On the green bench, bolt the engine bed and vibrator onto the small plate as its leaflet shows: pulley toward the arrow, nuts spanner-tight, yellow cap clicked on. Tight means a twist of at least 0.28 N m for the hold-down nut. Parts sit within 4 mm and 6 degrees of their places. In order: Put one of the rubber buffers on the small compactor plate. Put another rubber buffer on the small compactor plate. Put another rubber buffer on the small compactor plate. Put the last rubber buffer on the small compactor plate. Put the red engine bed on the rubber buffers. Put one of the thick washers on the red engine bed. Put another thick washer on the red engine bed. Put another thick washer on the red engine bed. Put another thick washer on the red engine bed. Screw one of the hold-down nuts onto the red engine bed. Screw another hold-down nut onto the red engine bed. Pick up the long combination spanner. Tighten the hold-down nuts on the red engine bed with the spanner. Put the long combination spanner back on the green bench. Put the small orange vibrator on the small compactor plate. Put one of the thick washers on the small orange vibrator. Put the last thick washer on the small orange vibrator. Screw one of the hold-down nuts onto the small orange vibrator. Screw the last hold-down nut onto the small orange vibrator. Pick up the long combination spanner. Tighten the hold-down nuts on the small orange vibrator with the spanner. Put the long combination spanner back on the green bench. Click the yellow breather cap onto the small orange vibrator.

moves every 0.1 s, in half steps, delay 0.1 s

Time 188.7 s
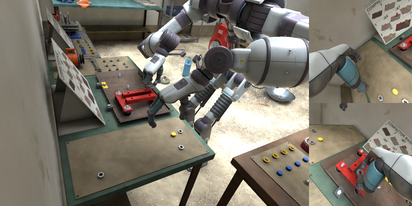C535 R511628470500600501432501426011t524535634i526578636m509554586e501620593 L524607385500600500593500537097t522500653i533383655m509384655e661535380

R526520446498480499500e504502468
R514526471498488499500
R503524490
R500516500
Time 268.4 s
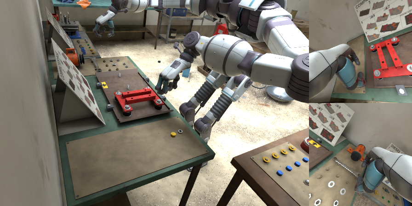C535 R427607582500600500415500447023t524528633i525588635m509554593e518556689 L528618445501600499572500569016t524467633i526416635m509446593e622551378

L522480453502532501500
L524484461502526501500
L521488471502520501500
L518492480502514501500
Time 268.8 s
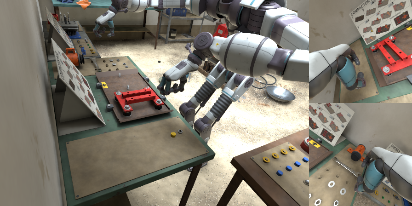C535 R427607582500600500415500447023t524528633i525588635m509554593e518556689 L532613435500600500586500551016t524467633i526416635m509446593e644543377

L511494488502508501500
hold
hold
hold
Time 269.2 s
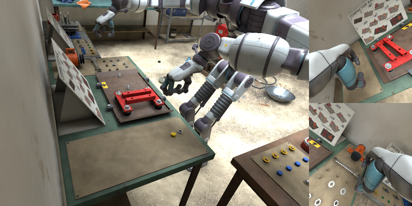C535 R427607582500600500415500447023t524528633i525588635m509554593e518556689 L535612432500600500589500545016t524467633i526416635m509446593e653541378

R510492499 L497480496
R521488496500504500500 L495460488
R539506492500514500500 L495456465500502500500
R555532492500524500500t500501500i500498500 L490468440500504500500
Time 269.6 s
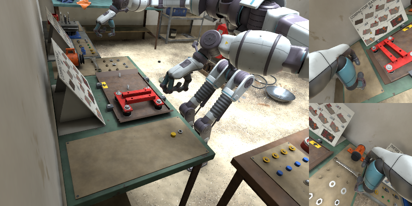C535 R429605582500600500415500448023t524528633i525588635m509554593e519554690 L534608431500600500589500545016t524467633i526416635m509446593e653540378

R563546490500528500500t500505500i501496500 L483484419500504500500
R566554489500530500500 L481500411500504500500
R566558489500532500500t500504499i501496499m500500499 L480508409500506500500
R566558489500532500500t500498500i500499500m500501500 L480510409
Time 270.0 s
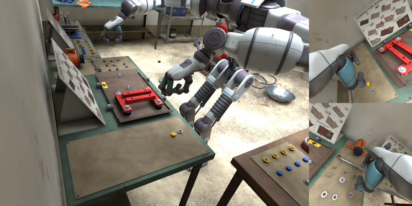C535 R442614580500600500406500466018t524531633i526585635m509554593e522552692 L531604415500600500591500542016t524467633i526416635m509446593e660538380

R567556487501532498500t500499500 L482508410499504502500
R566556489503532499500t500503499i500495499m500500499 L482508414499504502500
R563556490503532499500t500500501i500500501m500500501 L485508425499504502500
R559556489503530499500t500501500i500499500 L486508439e497492498
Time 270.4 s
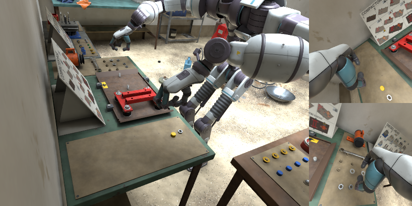C535 R454625578500600499401500487017t524531633i526583635m509555593e523564690 L527605398500600500592500539016t524467633i526416635m509446593e662537380

R549550491503524499500i500503501m500500501 L491504456499502502500e496494500
R537542496501520498500 L492500470
R523532497501512498500 L497502485
R510526499
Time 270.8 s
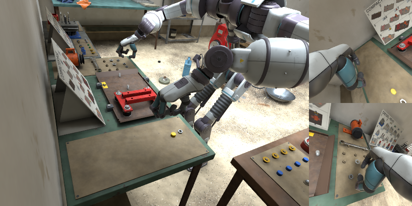C535 R467637576500600499400500510015t524533633i526583635m509554593e526580685 L525607386500600500593500537016t524467633i526416635m509446593e662537380

hold
R500506500
hold
R500500500
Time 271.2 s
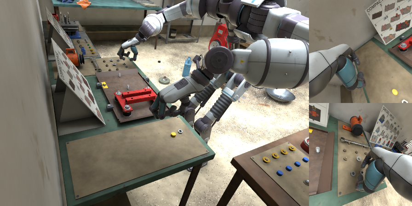C535 R468640576500600500401500511015t524533633i526584635m509554593e527583684 L524607385499600500593501537016t524467633i526416635m509446593e662537380

R499502497500502500500
R500516488
R497532480
R497540480
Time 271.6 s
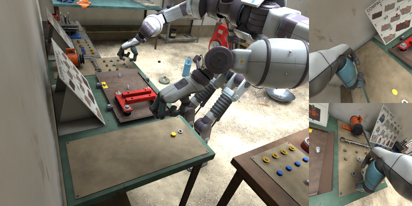C535 R468641575500600500401500512015t524533633i526584635m509554593e527585683 L524607385499600500593501537016t524467633i526416635m509446593e662537380

R498542487e504528484 L500500500
R500534496e506514494
R501520498e504508497
Re503504499
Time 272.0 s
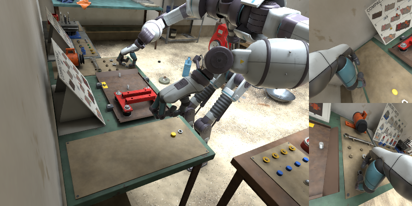C535 R467650572501600500401500512015t524533633i526584635m509554593e528592680 L524607385499600500593501537016t524467633i526416635m509446593e662537380

R500502500
hold
R500500500500502500500
hold
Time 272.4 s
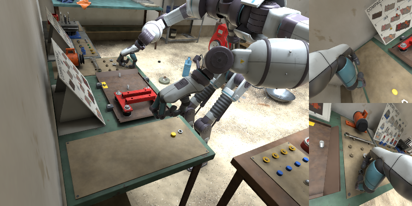C535 R468651571500600500401500512015t524533633i526584635m509554593e529592680 L524607385499600500593501537016t524467633i526416635m509446593e662537380

hold
hold
R499502502
hold
R500502500
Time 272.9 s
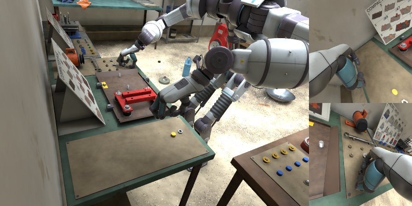C535 R468651572500600500401500513015t524533633i526584635m509554593e529593679 L524607385499600500593501537016t524467633i526416635m509446593e662537380

Rt500501501i500498500
Rt500504500i500495500
hold
Rt499504500i500495500
Rt500502500i501495500
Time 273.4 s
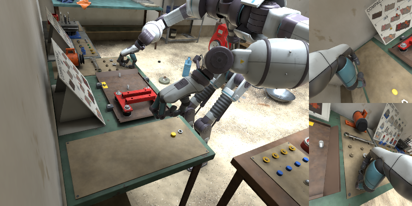C535 R468651571500600500401500513010t525536633i526579635m509554593e529593679 L524607385499600500593501537016t524467633i526416635m509446593e662537380

Ri501495500
Rt500502500i501495500
Rt500498500i499500500
R500502500t500500499i500499499m500500499
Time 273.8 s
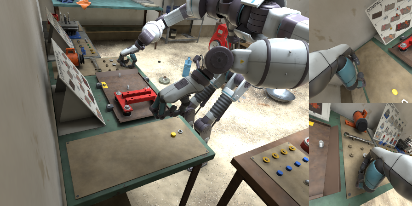C535 R468651571500600500401500513006t524538633i527574635m509554593e529593679 L524607385499600500593501537016t524467633i526416635m509446593e662537380

Rt500502499i500498499m500499496
hold
Rt500504499i500497499m500500496
Rm500500496
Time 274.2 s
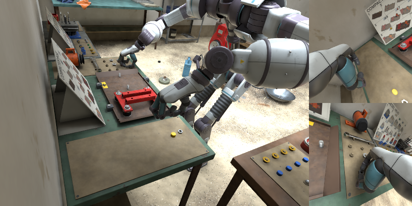C535 R468651571500600500401500513005t524538633i527574635m509554589e529593679 L524607385499600500593501537016t524467633i526416635m509446593e662537380

Ri500497499m500500496
Rm500500496
R500502500m500500496
hold
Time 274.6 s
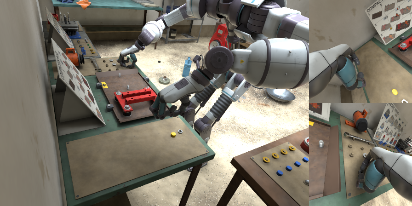C535 R468651571500600500401500513005t524538633i527574635m509554585e529593679 L524607385499600500593501537016t524467633i526416635m509446593e662537380

Rm500501497
hold
hold
R500496500
R500490500
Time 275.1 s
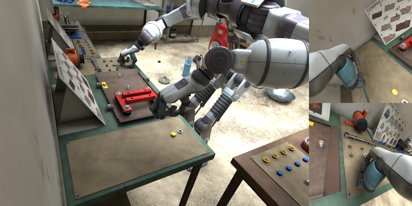C535 R468651571500600500401500513005t524538633i527574635m509555581e529593679 L524607385499600500593501537016t524467633i526416635m509446593e662537380

R498484499
R501480498
R505472491
R509466480
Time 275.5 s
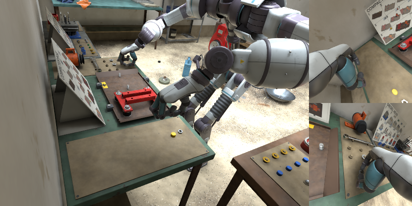C535 R468648571500600500401500513005t524538633i527574635m509555581e528592679 L524607385499600500593501537016t524467633i526416635m509446593e662537380

R522470457500498500500
R534476432500496500500e481558441
R544482414e477576418
R546484406500496500500e476580404
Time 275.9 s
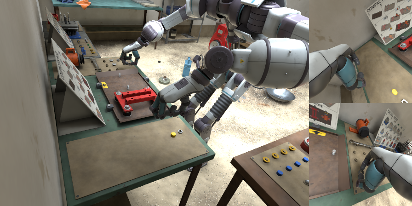C535 R472642563500600500401500512005t524538633i527574635m509555581e525599672 L524607385499600500593501537016t524467633i526416635m509446593e662537380

R548488403e477576398
R548488403501496498500e479570391
R547488405e480562388
R546490411502496501500e480552392
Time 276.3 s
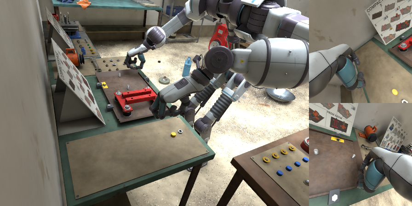C535 R483638539500600500400500509005t524538633i527574635m509555581e520615651 L524607385499600500593501537016t524467633i526416635m509446593e662537380

R533492434e479528424
R522494457500498500500e466496458
R514494471498498499500e431450484
R511496476e410422493
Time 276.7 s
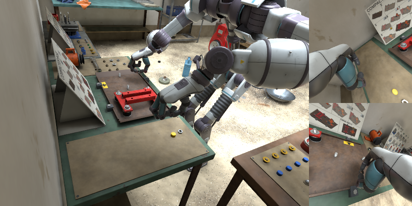C535 R490637527499600500400499507005t524538633i527574635m509555581e515621634 L524607385499600500593501537016t524467633i526416635m509446593e662537380

R510498478e418424486
R511498476e434440479
R513496473e444448473
R517492466499498497500e438440458
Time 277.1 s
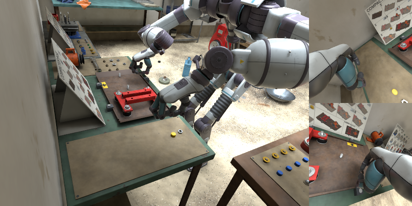C535 R492636521499600500400499506005t524538633i527574635m509555581e498607631 L524607385499600500593501537016t524467633i526416635m509446593e662537380

R523492455e431432443
R524494449500498496500e433434428
R525492443e440436418
R534490432501496498500e445436398
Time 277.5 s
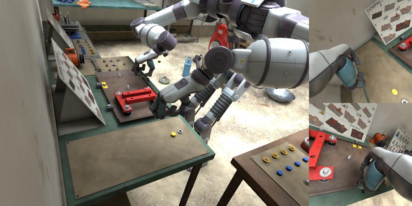C535 R497635511500600500400500505005t524538633i527574635m509555581e484594619 L524607385499600500593501537016t524467633i526416635m509446593e662537380

R539488423e454438387
R537492427e469454395
R529496441499498497500e483468419
R521504463e489480450
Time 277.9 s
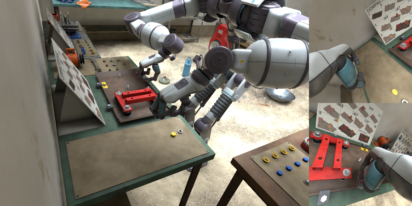C535 R505633496500600500400500503005t524538633i527574635m509555581e474581596 L524607385499600500593501537016t524467633i526416635m509446593e662536380

R510508483e494486474
R504506493
R501502498
hold
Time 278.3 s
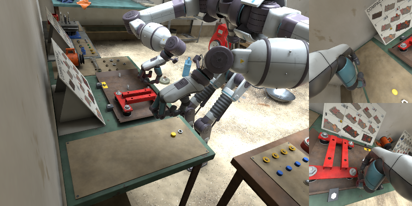C535 R507634492500600500400500503005t524538633i527574635m509555581e473578588 L524607385499600500593501537016t524467633i526416635m509446593e662537380

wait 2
R500498496500498500500
R499498490e495488488
R500496488e494484483
R500496488e495486484
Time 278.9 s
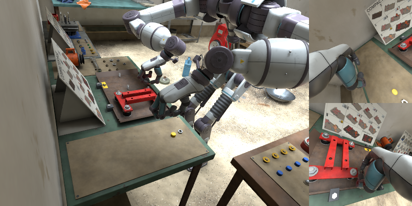C535 R507634491500600500400500502005t524538633i527574635m509555581e473577587 L524607385499600500593501537016t524467633i526416635m509446593e662537380

R500498488e497488485
R500500488e497488485
R500502488e499490486
R499502490e498488487
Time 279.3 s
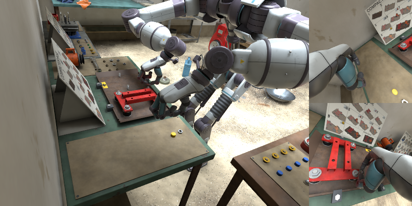C535 R507634488500600500400500502005t524538633i527574635m509555581e472575584 L524607385499600500593501537016t524467633i526416635m509446593e662537380

R499502490e496484486
R499502490t502503499e494482485
R499504493e493480487
R501504498e494478490
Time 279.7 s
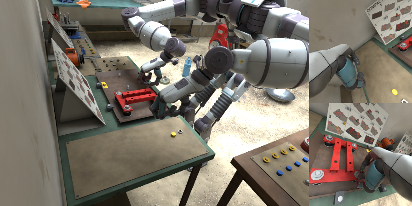C535 R507634486500600500400500502005t524538633i527574635m509555581e471572581 L524607385499600500593501537016t524467633i526416635m509446593e662537380

R501504503e495478493
R499506502e495478493
R500508500e496480491
R500510500e496480491
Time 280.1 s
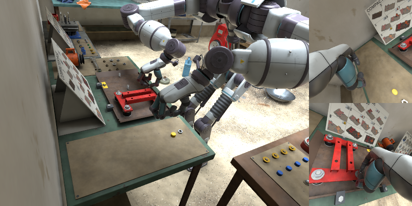C535 R507636486500600500400500502006t525538633i527574635m509555581e469567579 L524607385499600500593501537016t524467633i526416635m509446593e662537380

R500510500e498484492
R500510500e498484492
R500506500e498486492
R500500500e500502500
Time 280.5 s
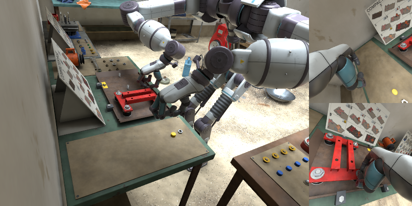C535 R506638486500600500400500502005t525539633i527574635m509555581e469563578 L524607385499600500593501537016t524467633i526416635m509446593e662537380

hold
hold
hold
hold
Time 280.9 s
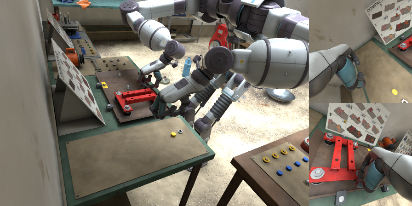C535 R507637486500600500400500502005t525539633i527574635m509555581e468563578 L524607385499600500593501537016t524467633i526416635m509446593e662537380

hold
Rt500503500i501496499
Rt500501500i500498500
Rt500499500i500501500
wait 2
Rt500499500i500501500
Rt500498500i499502500
Rt500496500i499504500
Rt500497500m500500501
Rt499500500i500503500m500499506
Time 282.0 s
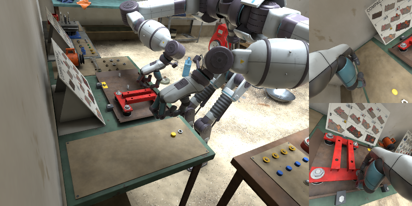C535 R507638486500600500400500502010t525535633i526577635m509555581e468563578 L524607385499600500593501537016t524467633i526416635m509446593e662537380

R501500498m500500507
R501502482t500502500i500501500m500500508e501488478
R503506463502500501500t500501500m500500506e501472450
R514504480e501470457
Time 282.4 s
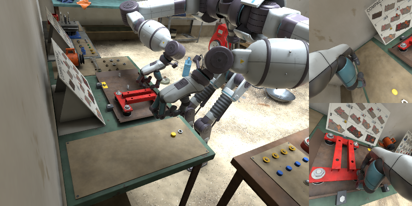C535 R507638485500600500400500502011t524535633i526580635m509554588e469562576 L524607385499600500593501537016t524467633i526416635m509446593e662537380

R530502519m500500502e496464479
R515498547m500500501e489460512
R486500554m500500501e487472543
R470502529e492484539
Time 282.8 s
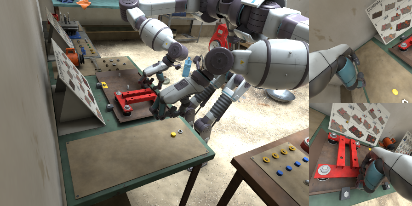C535 R509638486499600501400499501013t524536633i526585637m509554592e467554571 L524607384499600500593501537016t524467633i526416635m509446593e662537380

R463498484i500497499e498488508
R483500453i500499500e504498472
R513500445e510508450
R527500469t504503499e509512459
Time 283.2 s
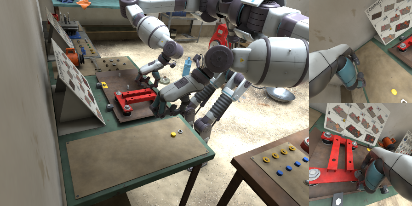C535 R505638486500600501400500501013t521534634i526580635m509554593e467552574 L525606386499600500593501537016t524467633i526416635m509446593e662537380

R535502515e503512490
R518502549t500501500e494504527
R486498557e489492551
R472500530e493490542
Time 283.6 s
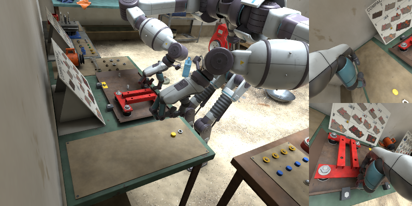C535 R509638486499600501400499502012t524536633i526584637m509554593e467554571 L524607384499600500593501537016t524467633i526416635m509446593e662537380

R462498481i500498499e498490508
R482500451e504496472
R513502445e511510449
R527502472t505503499e509512459
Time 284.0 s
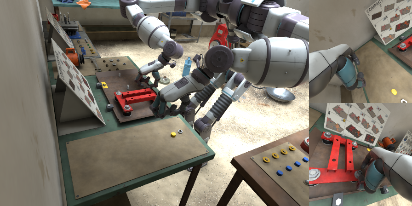C535 R505638486500600501400500501013t520534634i526580635m509554593e467552574 L525607386499600500593501537016t524467633i526416635m509446593e662537380

R536502518i500501500e503510490
R517498547e495502525
R487498555e489492551
R472500530t499500500i500495499e493490542
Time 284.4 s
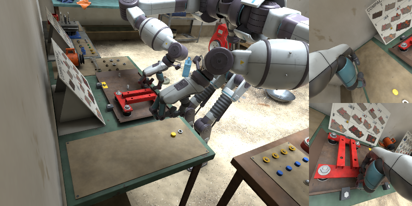C535 R509638486499600501400499502012t525536633i526584636m509554593e467554571 L524607384499600500593501537016t524467633i526416635m509446593e662537380

R461498483e498488508
R482502451i500499500e505500471
R514502443e509508448
R528502470t505504499e507508458
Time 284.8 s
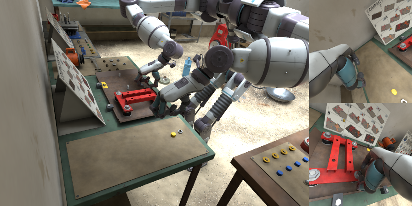C535 R504638488500600501400500501013t520533634i526580635m509554593e467552574 L525606386499600500593501537016t524467633i526416635m509446593e662537380

R536502518
R516498548t501500500
R487498555
R472502530e491488541
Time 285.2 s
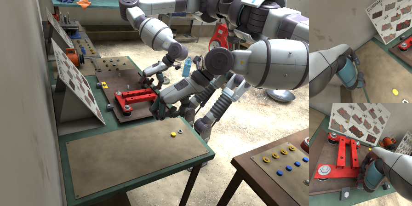C535 R509638486500600501400500502012t524537633i526584636m509554593e467554571 L524607384499600500593501537016t524467633i526416635m509446593e662537380

R463500484e497484505
R482500451e502492471
R514500443e511508449
R527500469t504503499e509514459
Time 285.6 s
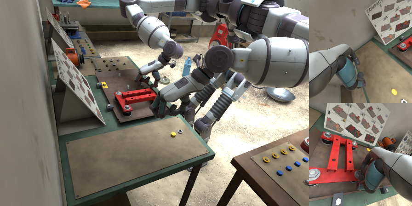C535 R505638486500600501400500501013t521534634i526580635m509554593e467552574 L525606386499600500593501537016t524467633i526416635m509446593e662537380

R536502518e502512492
R518502549e496504528
R486498554e489488551
R472500530
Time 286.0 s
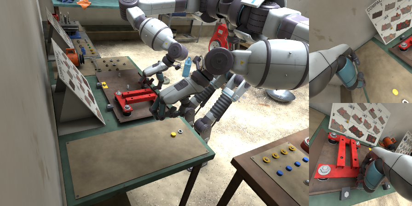C535 R509638486500600501400500502012t524536633i526584636m509554593e467554571 L524607384499600500593501537016t524467633i526416635m509446593e662537380

R463498484
R482500451
R511502444e509506448
R517502470e506504464
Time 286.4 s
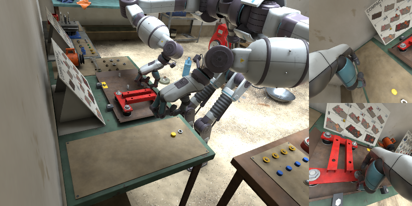C535 R505638486500600501400500501014t521533634i526580635m509554593e467552574 L525607386499600500593501537016t524467633i526416635m509446593e662537380

R511500518e499500506
R504498534
hold
R501500503
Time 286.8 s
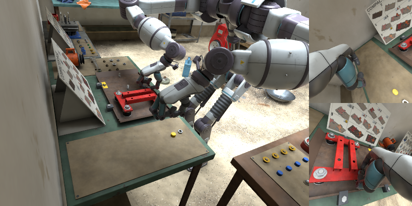C535 R507638486500600501400500502010t524536633i526580635m509554593e467553572 L524607385499600500593501537016t524467633i526416635m509446593e662537380

hold
hold
hold
R498498483
